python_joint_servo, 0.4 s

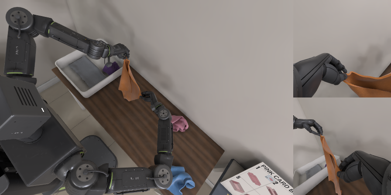R joints 61 47 -71 89 135 -37 -5, 537 -57 1022, -36 80 -48, 88 46 12, 0, tips 13 35 103, 18 46 105, 4 46 105, -11 42 102, -24 43 92. L joints 129 45 -125 116 48 -47 84, 585 141 1154, 38 -7 -92, -91 17 -39, 0, tips 13 -35 103, 19 -47 105, 3 -47 104, -10 -42 102, -23 -44 91. Torso joints 758. Base. Camera 188 -304 1828, 40 24 -89, 70 -70 13
right.servo_j([1.063, 0.812, -1.247, 1.559, 2.351, -0.650, -0.082])
right.gripper.move(0.000)
right.move_thumb(0.013, 0.035, 0.103)
right.move_index(0.018, 0.046, 0.105)
right.move_middle(0.004, 0.046, 0.105)
right.move_ring(-0.011, 0.042, 0.102)
right.move_little(-0.024, 0.043, 0.092)
left.servo_j([2.248, 0.791, -2.189, 2.028, 0.841, -0.819, 1.461])
left.gripper.move(0.000)
left.move_thumb(0.013, -0.035, 0.103)
left.move_index(0.019, -0.047, 0.105)
left.move_middle(0.003, -0.047, 0.104)
left.move_ring(-0.010, -0.042, 0.102)
left.move_little(-0.023, -0.044, 0.091)
torso.move(0.758)
base.move(0.000, 0.000, 0.000)

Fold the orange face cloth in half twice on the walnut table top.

right.servo_j([1.146, 0.829, -1.267, 1.569, 2.226, -0.651, -0.110])
right.move_thumb(0.014, 0.046, 0.099)
right.move_index(0.018, 0.039, 0.102)
right.move_middle(0.003, 0.044, 0.104)
right.move_little(-0.024, 0.044, 0.092)
left.servo_j([2.154, 0.847, -2.166, 2.032, 0.623, -0.728, 1.505])
left.move_thumb(0.015, -0.045, 0.099)
left.move_index(0.017, -0.038, 0.102)
left.move_middle(0.003, -0.046, 0.104)
